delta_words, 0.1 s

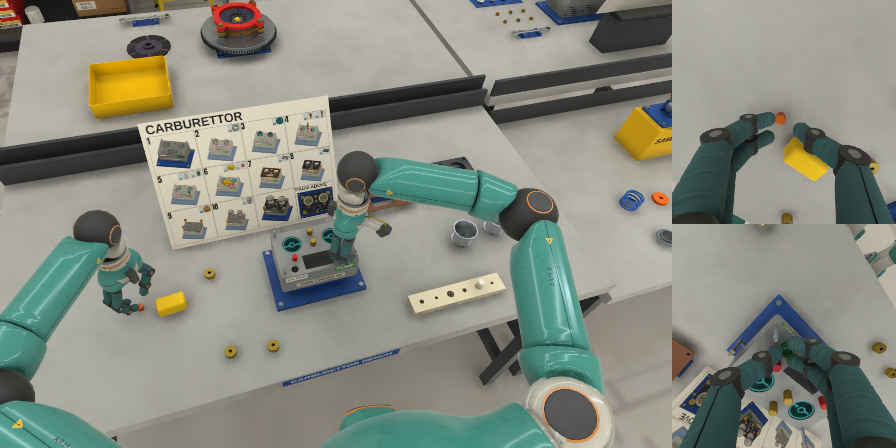R 66 811 537, -2 100 -4, -41 -4 -91, 4, tips 0 -10 146, 12 12 147, -12 11 147. L -372 887 455, -1 100 -1, 51 1 86, 19, tips 0 19 145, 12 -17 146, -12 -18 146. Base. Camera 932, 5 80 60, 100 -6 0

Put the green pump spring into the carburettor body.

R right 0 close 4t500503499i500496499m500497498 L close 1t500500500i500500500m500500500 B500500500
